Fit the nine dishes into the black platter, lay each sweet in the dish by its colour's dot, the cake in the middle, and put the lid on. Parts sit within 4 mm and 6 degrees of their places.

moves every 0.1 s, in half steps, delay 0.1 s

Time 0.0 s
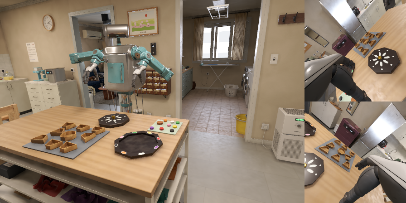C516 R379552572500600500450500413096t515488623i521606624m504606625e327510630 L468560557500600500550500587096t515512623i521394624m504394625e527552616

hold
B500504506
B501512520
B502524537
B502533552
B502538559
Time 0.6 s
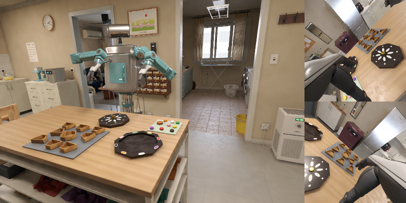C516 R392552565500600500457500410096t515488623i521606624m504606625e334510622 L483560557500600500543500590096t515512623i521394624m504394625e535552619

B501537558
B501532551
B501523537
B501511519
B502506511
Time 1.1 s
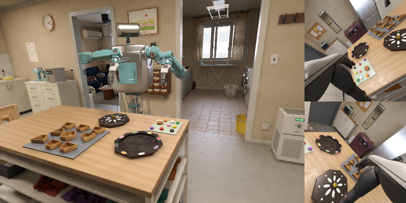C516 R428552552500600500474500403096t515488623i521606624m504606625e362510596 L519560562499600500526500597096t515512623i521394624m504394625e559552633

B505512520
B508523538
B511533553
B512538559
B512537557
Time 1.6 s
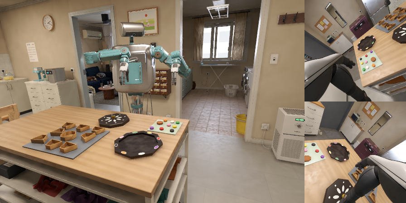C516 R452552545500600500487500401096t515488623i521606624m504606625e378510582 L541560566500600500513500599096t515512623i521394624m504394625e570552641

B510530548
B506520532
B503509515
B504506512
B509512525
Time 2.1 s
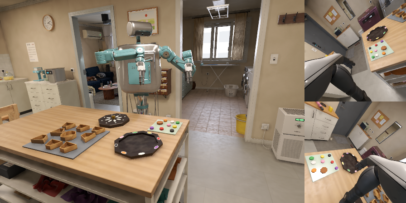C516 R479552540500600500500500400096t515488623i521606624m504606625e404510565 L564560573500600500500500600096t515512623i521394624m504394625e585552653

B515523543
B520531555
B521533559
B519531555
B516524544
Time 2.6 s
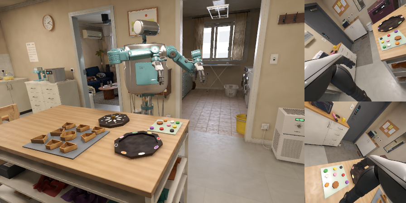C516 R513553535500600500518500402096t515488623i521606624m504606625e431510549 L590560583500600500482500598096t515512623i521394624m504394625e595552664

B510515528
B504506513
B506506513
B515512528
B523520546
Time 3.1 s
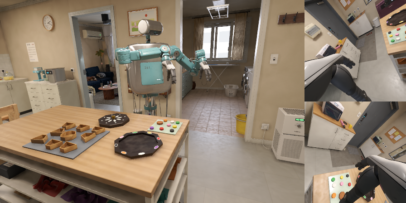C516 R529552536500600500528500404096t515488623i521606624m504606625e451510540 L602559590500600500472500596096t515512623i521394624m504394625e601552672

B528526557
B530527559
B527524553
B520518540
B511510522
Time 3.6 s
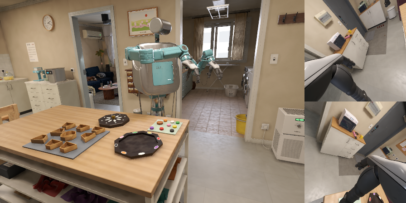C516 R565552536500600500545500411096t515488623i521606624m504606625e487510525 L626560603500600500455500589096t515512623i521394624m504394625e609552685

hold
hold
hold
hold
hold
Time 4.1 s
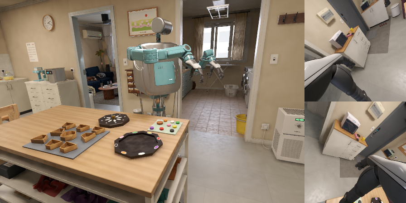C516 R571552537500600500548500413096t515488623i521606624m504606625e495510523 L630560606500600500452500587096t515512623i521394624m504394625e610552687

hold
hold
hold
R500502500
R497504500504500501500
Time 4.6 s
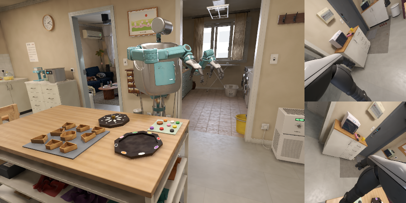C516 R571552537500600500549500413096t515488623i521606624m504606625e495510523 L630560606500600500452500587096t515512623i521394624m504394625e610552687

R493506502507500503500
R490508502510500503500
R489512504513500503500e491498495
R486514504518500507500
R482514506522500508500
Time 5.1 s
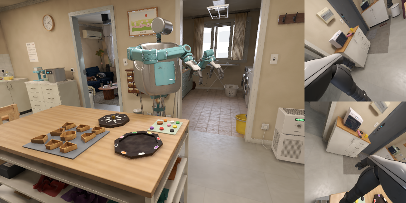C516 R569555538497600509548509413096t515488623i521606624m504606625e493510522 L630560606500600500452500587096t515512623i521394624m504394625e610552687

R480514509526498506500e475508490
R476514511529500505500e473500489
R473514511533502506500e469502488
R470512512537504505500e466506488
R467508509542506503500e454512486
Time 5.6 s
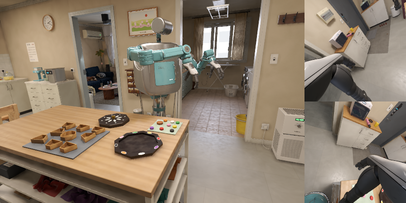C516 R562558542492593535547534419096t515488623i521606624m504606625e487511520 L630560606500600500452500587096t515512623i521394624m504394625e610552687

R462506500546514501500e443510485
R457506483547524499500e433510484
R451508463544536500500e419510486
R443512446541544500500e411510490
R438512437536550500500e407506494
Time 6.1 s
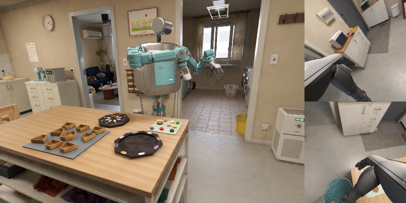C516 R552559539503572569531565430096t515488623i521606624m504606625e471514516 L630560606500600500452500587096t515512623i521394624m504394625e610552687

R431514429533556501500e402504500
R427512425534560499500e398504508
R419510425535562498500e398502515
R411508423535564498500e393500524
R403506419534568496500e395496531
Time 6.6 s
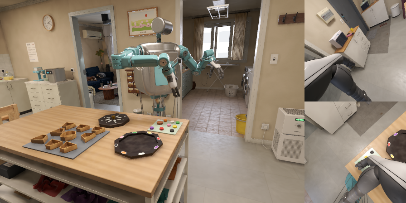C516 R534561520544548576498585447096t515488623i521606624m504606625e445515517 L630560606500600500452500587096t515512623i521394624m504394625e610552687

R396502419535572495500e396492539
R386498418533576494500e396488549
R373496418532578492500e398488559
R362492419530580491500e401482569
R348488424529582490500e406476578
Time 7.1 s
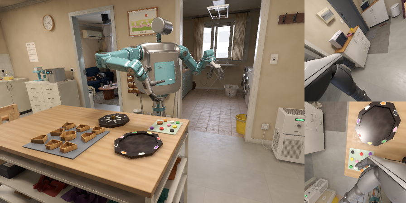C516 R509561499585526546480596481096t515488623i521606624m504606625e417513528 L630560606500600500452500587096t515512623i521394624m504394625e610552687

R336482426527586489500
R319476425532600482500
R296472418547626471500
R282472414561646454500e443470593
R277480420567652439500e460478581
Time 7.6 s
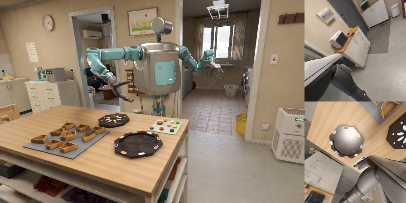C516 R458554472588508453507595530096t515488623i521606624m504606625e395505551 L630560606500600500452500587096t515512623i521394624m504394625e610552687

R277486438563650425500e470488569
R282486458552642416500
R302476468533626418500
R333458465510608434500e493490525
R361442459492592455500e498488509
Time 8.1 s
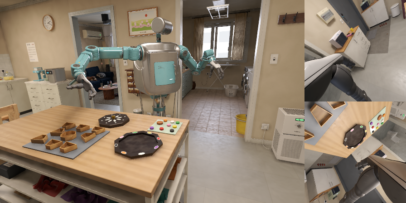C516 R398548456489517402590543498096t515488623i521606624m504606625e388501568 L630560606500600500452500587096t515512623i521394624m504394625e610552687

R379438459487582474500e503488497
R392444472492574488500
R408460487502568494500e504496488
R427480505515560494500e504500485
R448502520526550490500e505496484
